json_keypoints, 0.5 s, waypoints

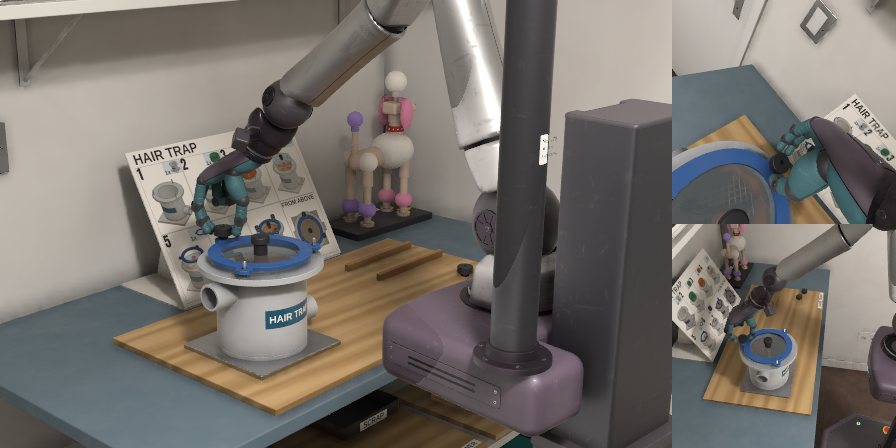R 579 95 197, 0 0 -100, 91 41 0, 35, tips 15 22 124, 23 71 125, 6 72 126, -10 40 66, -22 39 60. Base. Camera -712 1014 685, 71 -64 -29, -67 -74 0
{"arm": {"points": [579.2, 95.1, 316.5, 554.1, 83.5, 196.6, 604.1, 106.2, 196.5], "thumb": [15.3, 21.8, 124.3], "index": [23.5, 71.3, 125.3], "middle": [6.3, 72.2, 125.5], "ring": [-10.1, 39.8, 66.0], "little": [-21.6, 38.8, 59.6]}, "base": [0.0, 0.0, 0.000]}

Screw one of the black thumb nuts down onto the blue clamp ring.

{"arm": {"points": [579.3, 94.9, 316.5, 560.0, 86.1, 196.5, 598.3, 103.5, 196.4], "thumb": [15.3, 30.0, 123.5], "index": [23.5, 65.4, 125.3], "middle": [6.3, 64.3, 124.6], "ring": [-10.1, 40.8, 65.0], "little": [-20.6, 38.8, 58.6]}}
